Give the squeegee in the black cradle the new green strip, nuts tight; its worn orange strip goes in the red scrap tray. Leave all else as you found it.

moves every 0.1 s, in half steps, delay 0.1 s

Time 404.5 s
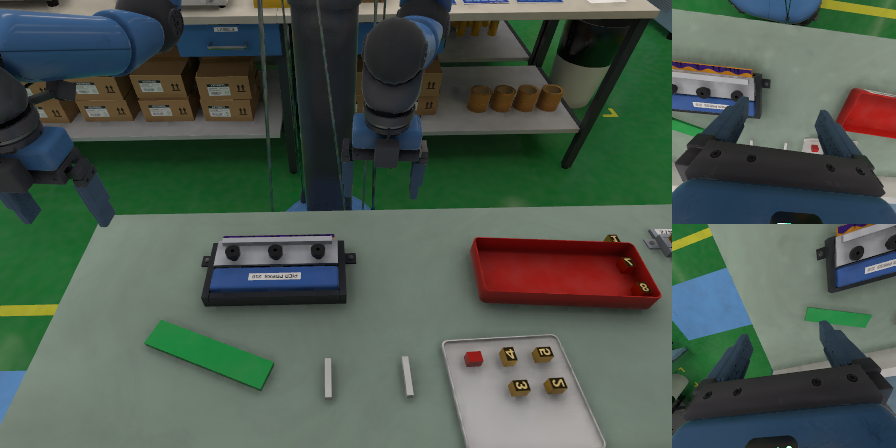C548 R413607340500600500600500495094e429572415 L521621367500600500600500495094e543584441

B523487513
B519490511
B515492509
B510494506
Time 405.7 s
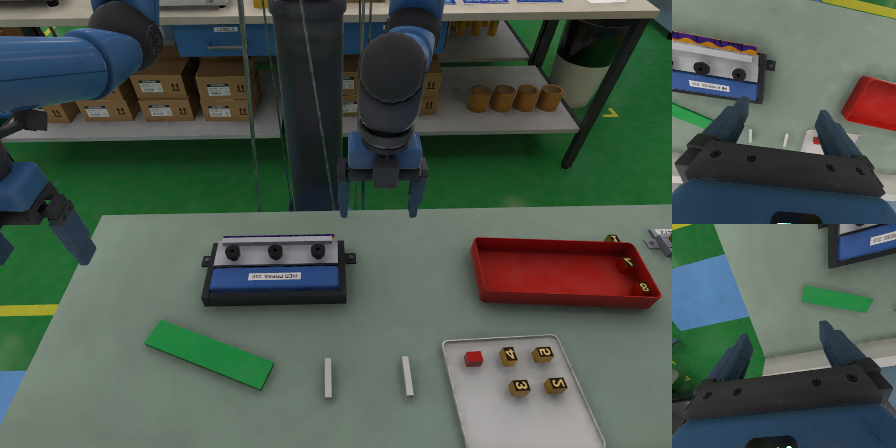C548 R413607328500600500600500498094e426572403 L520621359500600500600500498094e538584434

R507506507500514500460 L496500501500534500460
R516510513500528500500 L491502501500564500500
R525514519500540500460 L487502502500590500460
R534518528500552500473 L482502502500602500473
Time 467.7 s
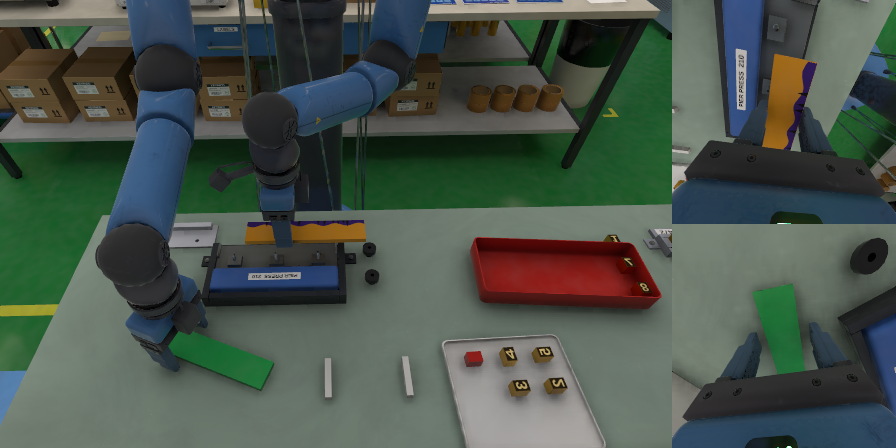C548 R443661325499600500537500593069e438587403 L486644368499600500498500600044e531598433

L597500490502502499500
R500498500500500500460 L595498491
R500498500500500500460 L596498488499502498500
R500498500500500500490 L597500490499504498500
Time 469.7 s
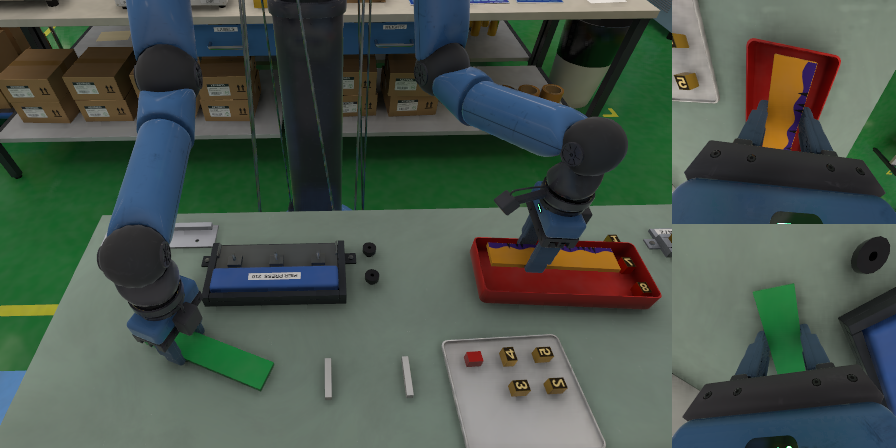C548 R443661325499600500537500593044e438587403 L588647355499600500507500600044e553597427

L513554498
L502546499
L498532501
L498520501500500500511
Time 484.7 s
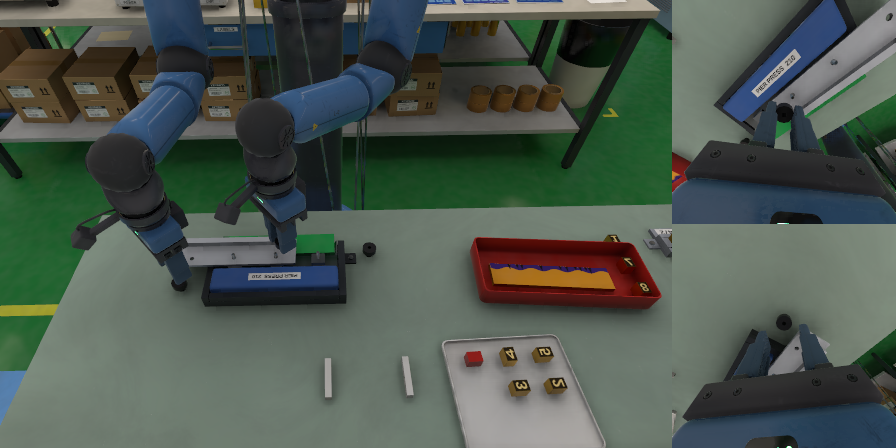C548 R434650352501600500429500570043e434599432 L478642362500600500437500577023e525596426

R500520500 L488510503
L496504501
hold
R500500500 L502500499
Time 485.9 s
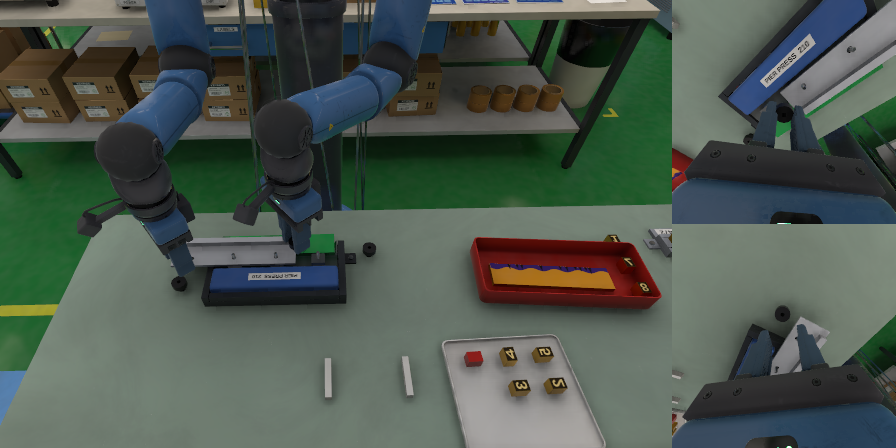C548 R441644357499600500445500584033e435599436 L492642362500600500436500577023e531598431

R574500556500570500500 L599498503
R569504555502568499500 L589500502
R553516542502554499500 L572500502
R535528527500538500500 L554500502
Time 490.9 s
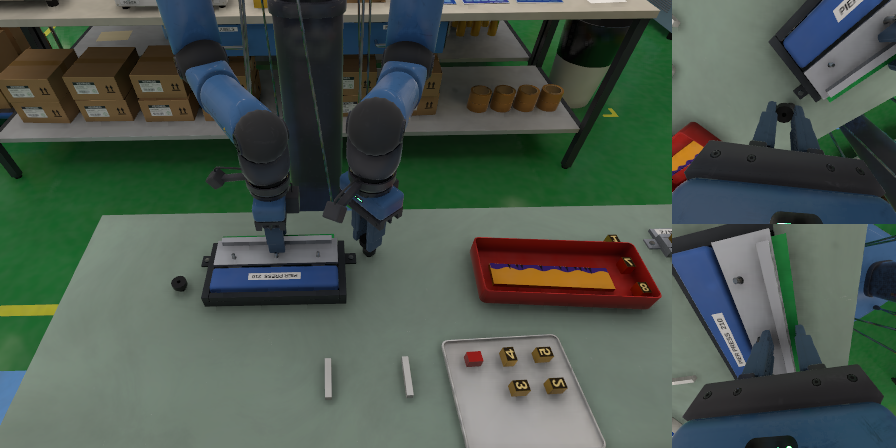C548 R477651371499600500498500600033e440600441 L517642363500600500436500577023e539600438

hold
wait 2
R500488500 L496494501
R496474498 L486490500
R482462491 L468492500
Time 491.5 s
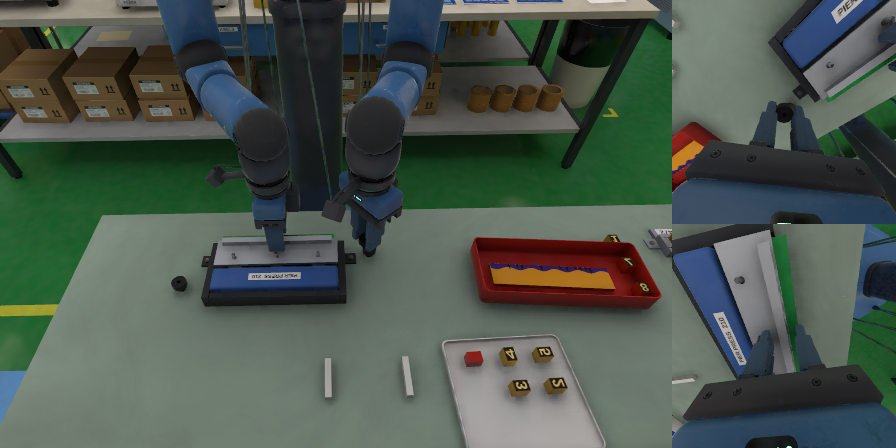C548 R477649370499600500498500600033e440600440 L515641363500600500436500577023e538600437

R460456484500498500510 L448498499
R432468471500488500500 L431500498
R410488460500474500500 L420498499
R399498455500452500500 L415498500
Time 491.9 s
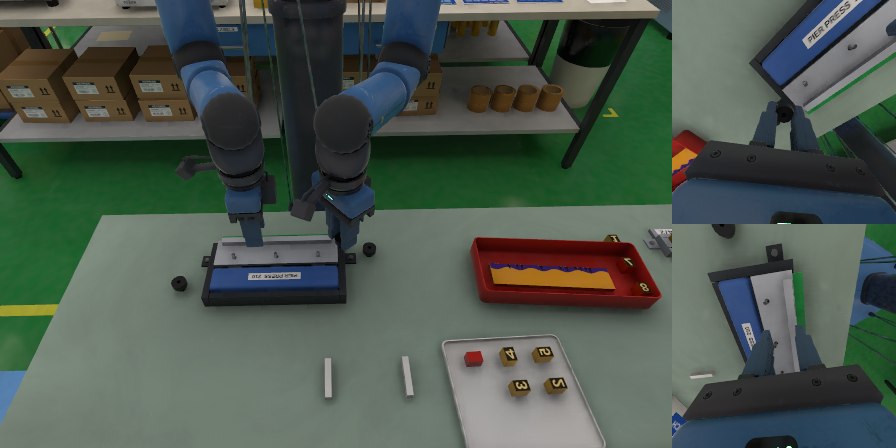C548 R463642365500600500488500599037e438600439 L502641363501600500436500577023e535599433

R398500456500436500500 L416500497
R399502455498428501500 L421500498
R406508458498430501500 L430500500
R427526467498444501500 L441502499
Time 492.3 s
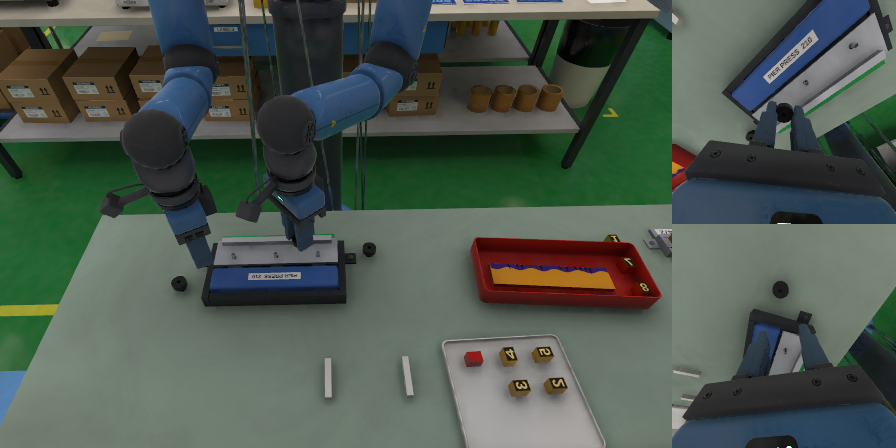C548 R441643355500600500442500581043e436599434 L484641362501600500436500577023e528597428

R454542478498462501500 L454504500
R476544490499480503500 L470508501
R492534496 L484512501
R500520500 L494510499
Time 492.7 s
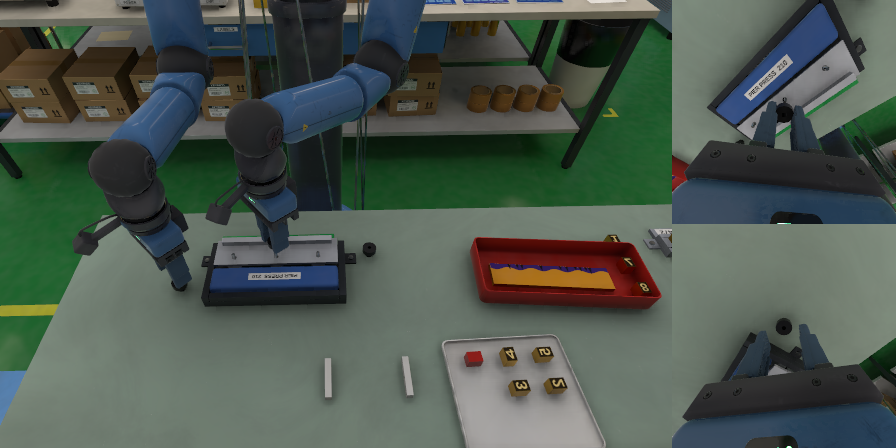C548 R434651352500600500428500569043e434599432 L477643362500600500436500577023e524596426

R500508500
hold
hold
hold
R500508500502500499500 L503504501
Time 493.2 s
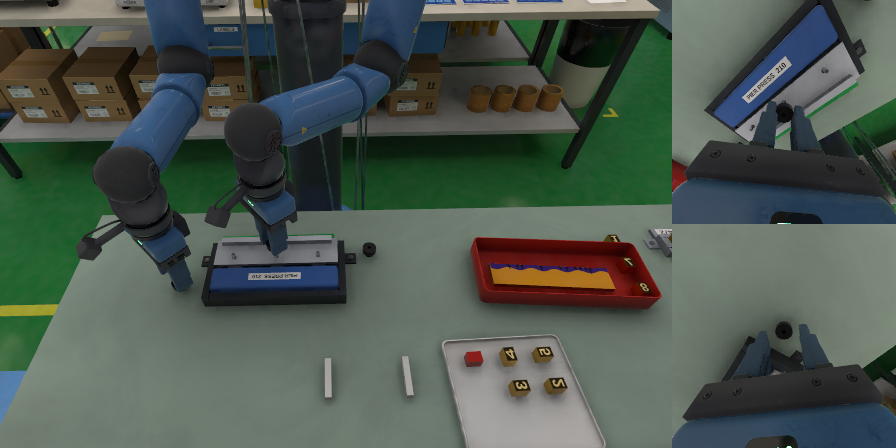C548 R434653352499600500428500569043e434599432 L477644362500600500436500577023e524596426

R500518500 L503508501
R500520500 L502510499
R500516500499500498500 L500508500
R500512500 L500508500
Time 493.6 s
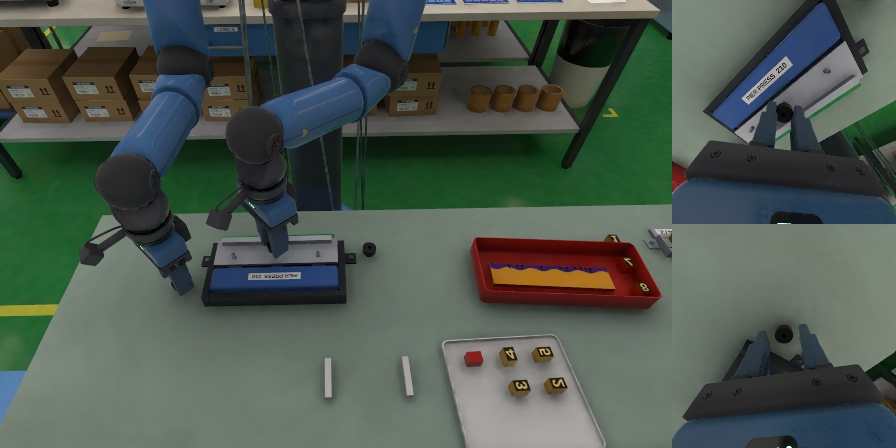C548 R434656352500600500428500569043e434599432 L477646362500600500436500577023e524596426

L501508502
R501502502
hold
hold
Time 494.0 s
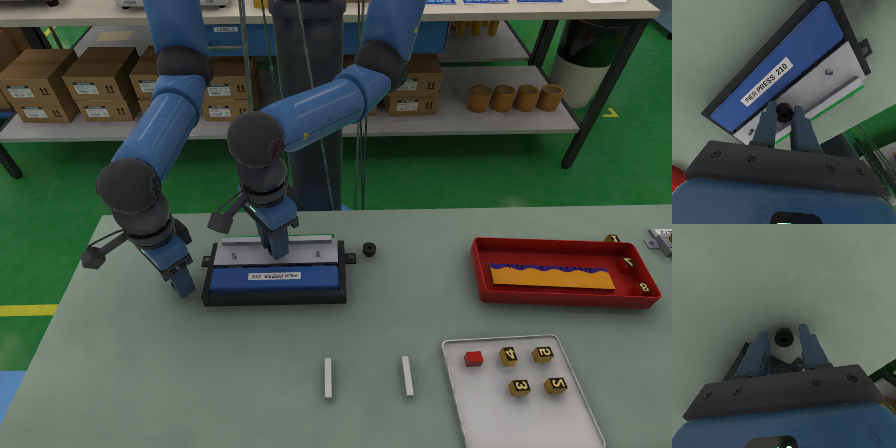C548 R434658352501600500428500569043e434599432 L477647362500600500436500577023e525596426

R500498500500500500460
R500498500500500500460
R500500500500500500460
R500500500500500500466
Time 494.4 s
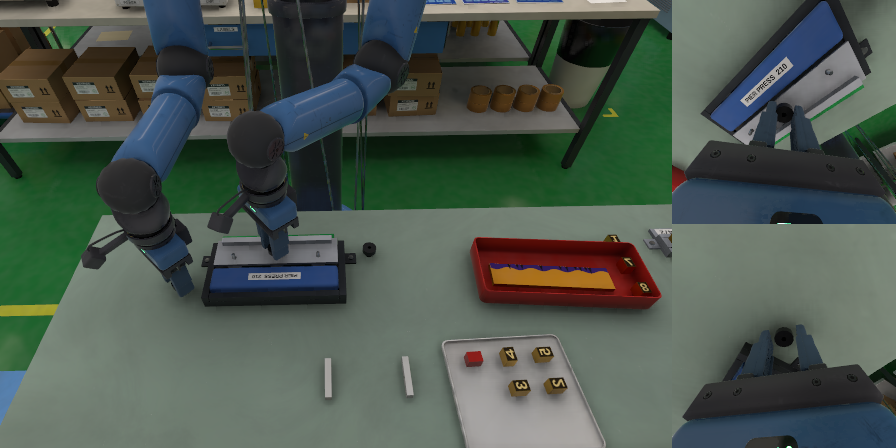C548 R434658352501600500428500569024e434599432 L477647362500600500436500577023e525596426

hold
hold
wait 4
R500490500 L500504500
R500478500 L500508500500508500500
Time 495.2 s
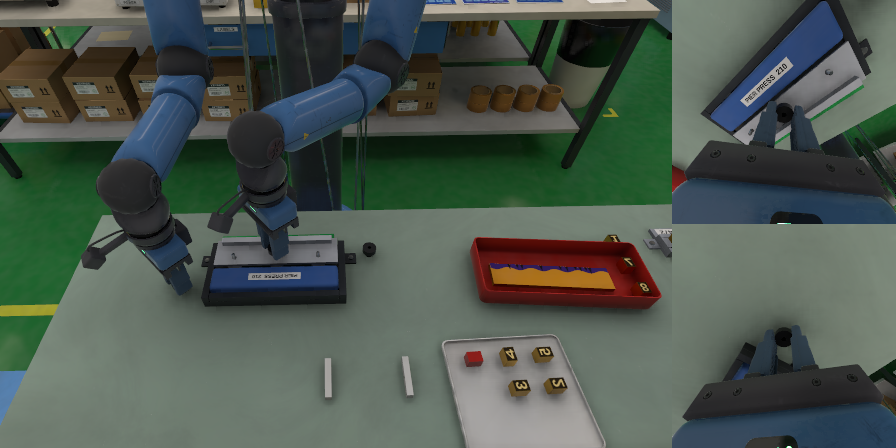C548 R434658352501600500428500569023e434599432 L477647362500600500436500577023e525596426

R499466503 L500506500500546500500
R499458506 L501502502500586500500
R499454513 L501502502500606500500
R499454520 L501502502500610500500
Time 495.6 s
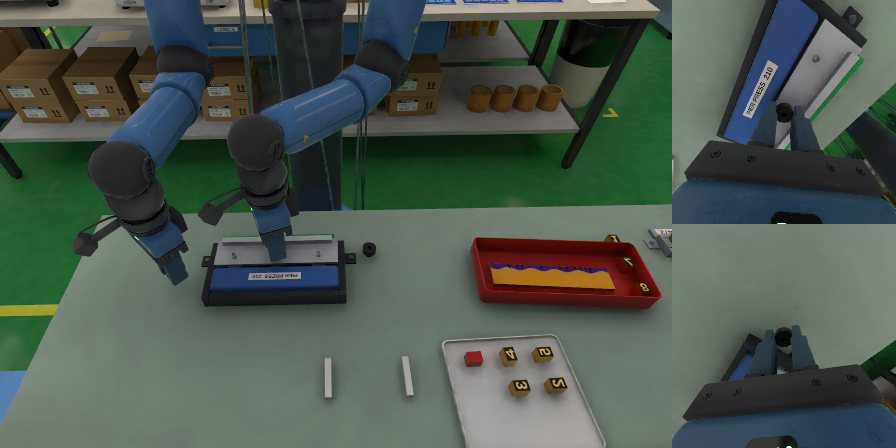C548 R434648353501600500428501569023e434599433 L477648362500600500485500599023e525596426

R498464526 L501502502500610500500
R497476528 L501502502500610500500
R496486527 L499502503500610500500
R497494524 L499502503500610500500
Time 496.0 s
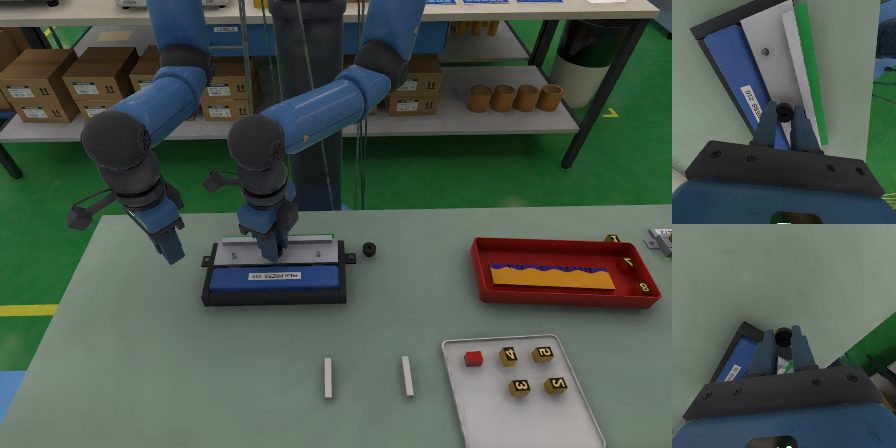C548 R433643359501600500428501569023e434600438 L477648362500600500562500578023e525596426

R498498516 L499502503500610500500
R500498510 L499502503500610500500
L502502503500610500500
L502502503500608500500
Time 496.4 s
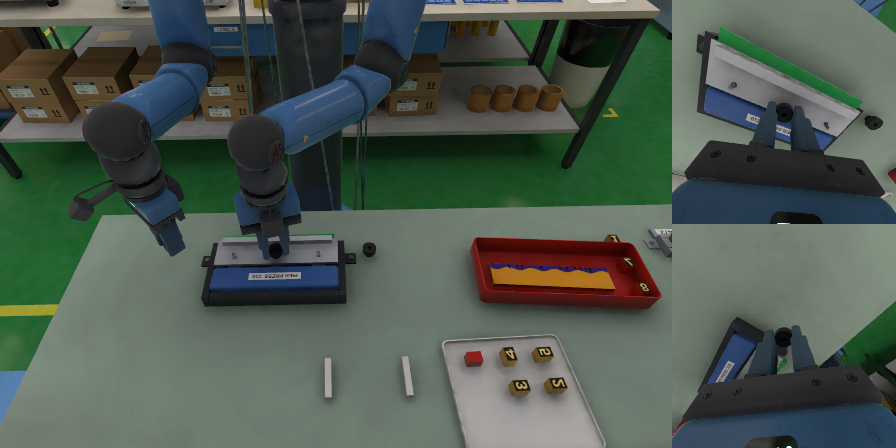C548 R433642362501600500428500569023e434600440 L477648362500600500600500507023e525596426

R500500500 L502502503502610499500
L502502503502610499500
L502502503500610500500
L502502503502610499500
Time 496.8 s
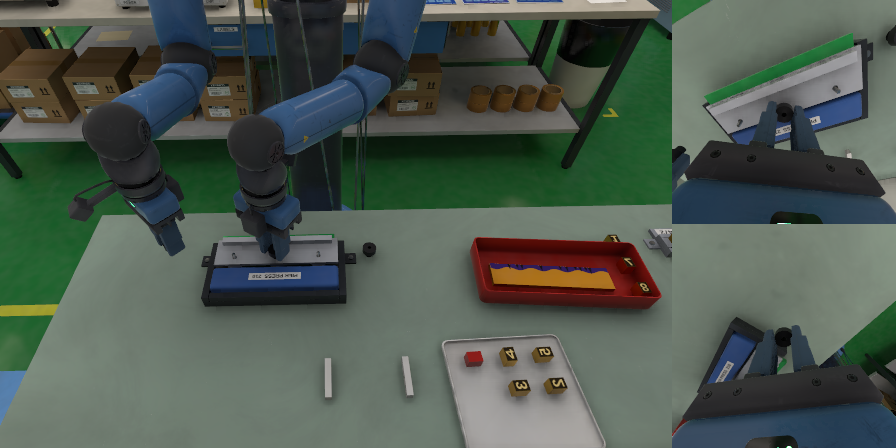C548 R433642362501600500428500569023e434600440 L477648362500600500580500440023e525596426

L502502503502610499500
L502502503500610500500
L502502503500610500500
L504502502502610499500
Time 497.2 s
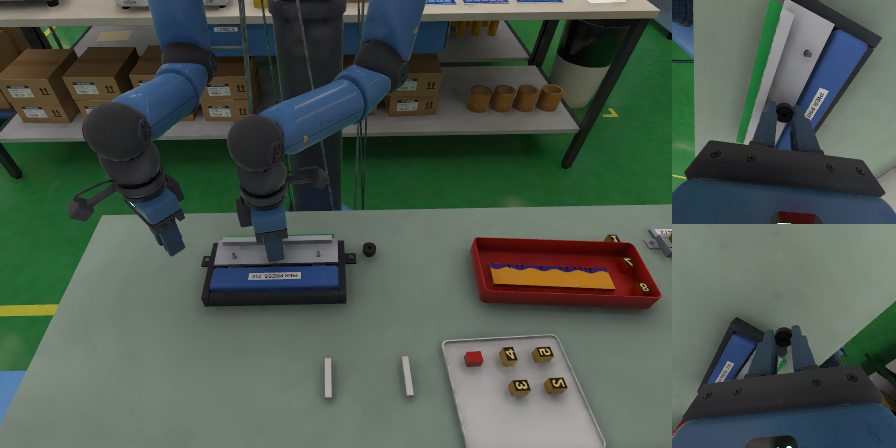C548 R433642361501600500428500569023e434600440 L477648362500600500510500400023e525596426

L504502502499610498500
L503502501499610498500
L503502501500610500500
L503502501500602500510
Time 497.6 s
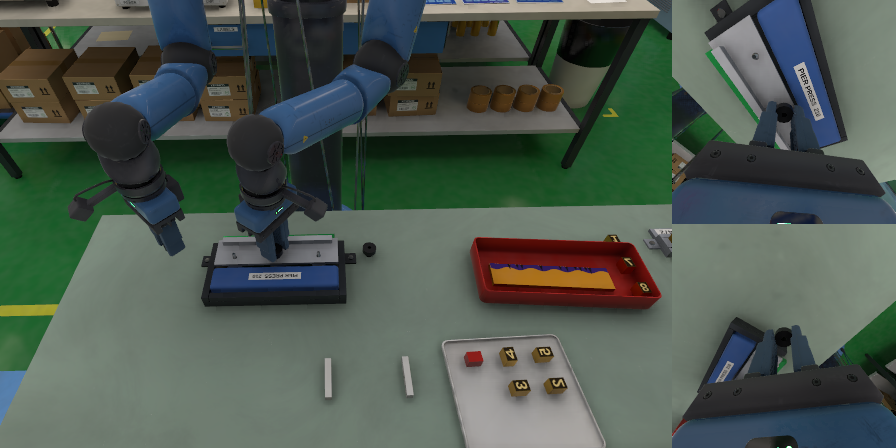C548 R433642362501600500428500569023e434600440 L477648362500600500434500425023e524596426

L503502501500564500500
hold
L500500500500504500500
L500498500500492500500
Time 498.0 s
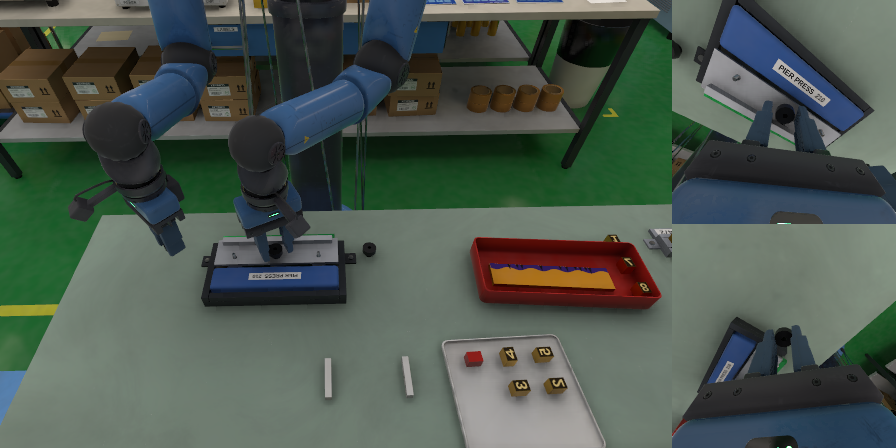C548 R433642361501600500428500569023e434600440 L477648362500600500410500456033e525596426

L500498500499452498500
L500500500499410498500
L498500501500392500500
L500498500500388500500
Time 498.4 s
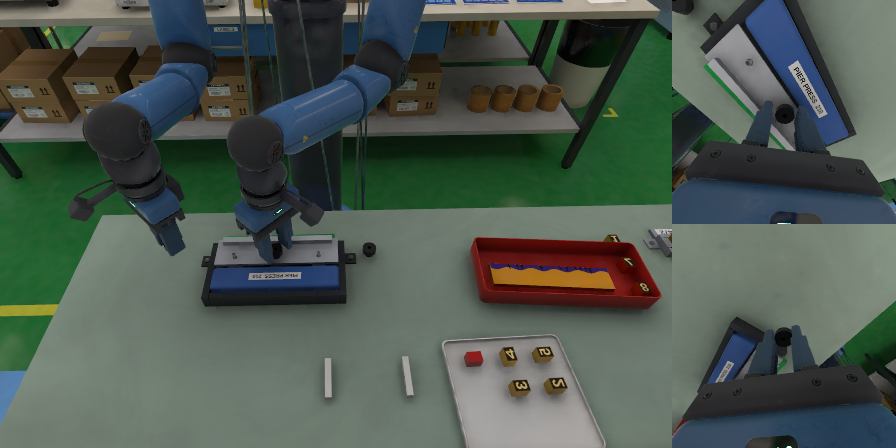C548 R433642361501600500428500569023e434600440 L477648362501600500447500415033e524596426

L500498500500386500500
L500500500500386500500
L500500500500388500500
L500500500500388500500
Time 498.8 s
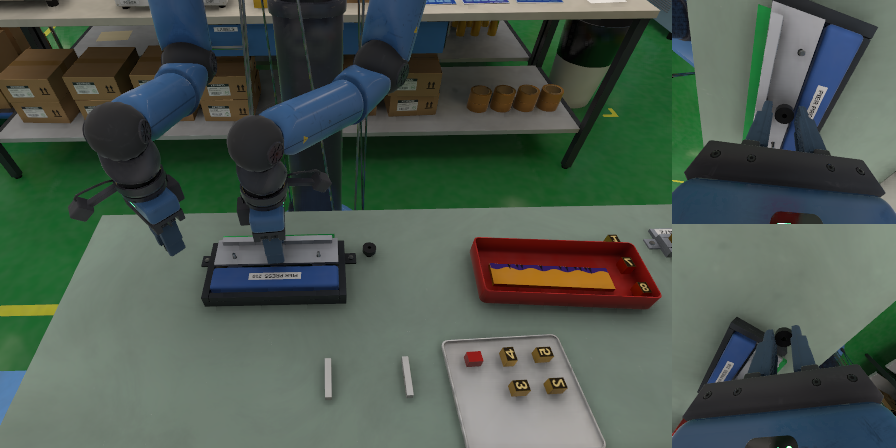C548 R433642361501600500428500569023e434600440 L477648362500600501520500402033e524596426

L500500500500386500500
L500500500500386500500
L500500500500388500500
L500498500500388500500
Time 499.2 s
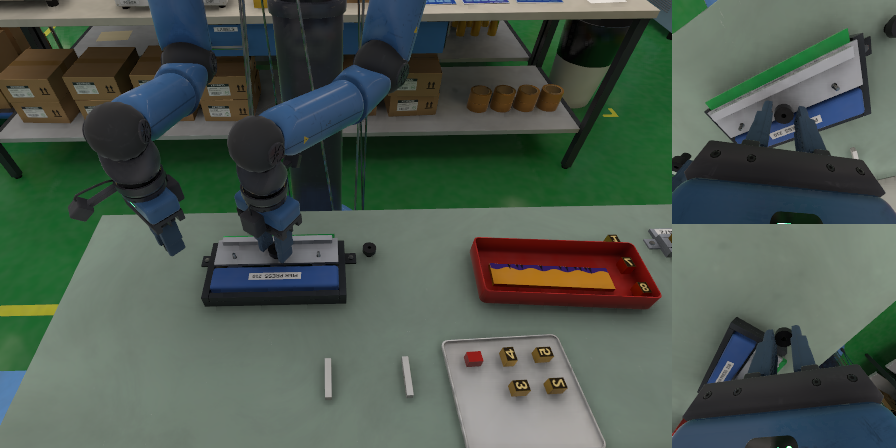C548 R433642361501600500428500569023e434600440 L477648362500600501587500451033e524596426

L501498502500388500500
L499500503500388500500
L498500501500386500500
L500500500500386500500
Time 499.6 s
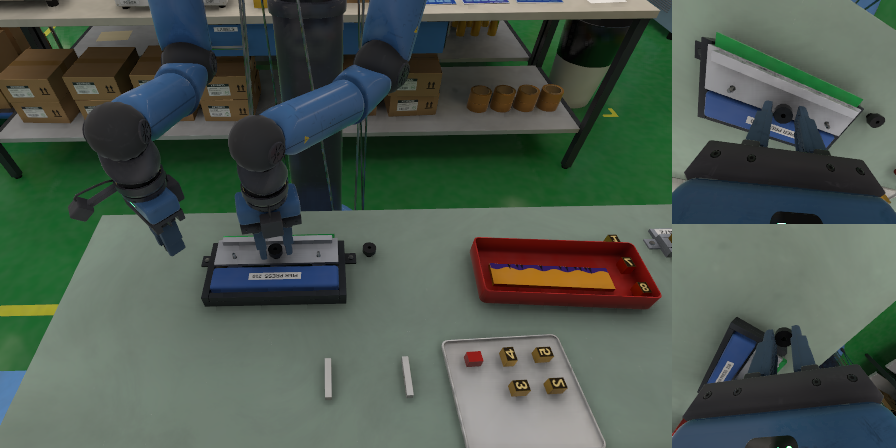C548 R433642361501600500428500569023e434600440 L477648362500600501594500533033e525596426

L500500500500386500500
L500500500500386500500
L500498500500388500500
L500498500500388500500
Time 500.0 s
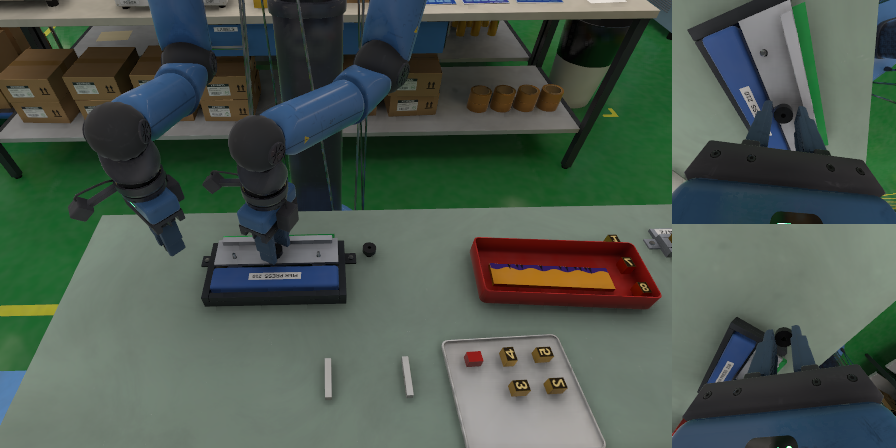C548 R433642361501600500428500569023e434600440 L477648362500600500536500593033e525596426

L500500500500388500500
L500500500499394498467
L500500500499434498500
L500500500500476500500
